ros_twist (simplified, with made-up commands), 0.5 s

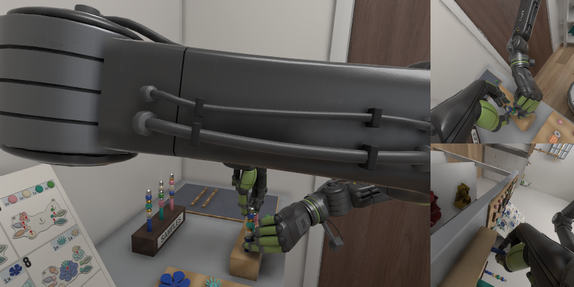R 428 279 70, 46 81 -37, -87 50 1, 0, tips 15 37 124, 16 57 125, 7 45 63, -10 43 56, -22 42 51. L 430 283 153, -2 1 -100, -65 76 2, 21, tips 15 -29 124, 24 -64 125, 6 -65 125, -10 -40 66, -22 -39 59. Base. Camera -65 479 404, 95 -22 -21, -22 -97 3

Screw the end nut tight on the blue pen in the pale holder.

right_twist: {linear: {x: 0.000, y: -0.001, z: 0.000}, angular: {x: 0.00, y: 0.00, z: 0.00}}
right_gripper: {position: 0.000}
right_thumb: {thumb_x: 0.000, thumb_y: 0.000, thumb_z: 0.000}
right_index: {index_x: 0.000, index_y: 0.000, index_z: 0.000}
right_middle: {middle_x: 0.000, middle_y: 0.000, middle_z: 0.000}
right_ring: {ring_x: 0.000, ring_y: 0.000, ring_z: 0.000}
right_little: {little_x: 0.000, little_y: 0.000, little_z: 0.000}
left_twist: {linear: {x: 0.001, y: -0.002, z: 0.001}, angular: {x: 0.02, y: -0.02, z: 1.38}}
left_gripper: {position: 0.021}
left_thumb: {thumb_x: 0.000, thumb_y: 0.000, thumb_z: 0.000}
left_index: {index_x: 0.000, index_y: 0.000, index_z: 0.000}
left_middle: {middle_x: 0.000, middle_y: 0.000, middle_z: 0.000}
left_ring: {ring_x: 0.000, ring_y: 0.000, ring_z: 0.000}
left_little: {little_x: 0.000, little_y: 0.000, little_z: 0.000}
cmd_vel: {linear: {x: 0.000, y: 0.000}, angular: {z: 0.000}}
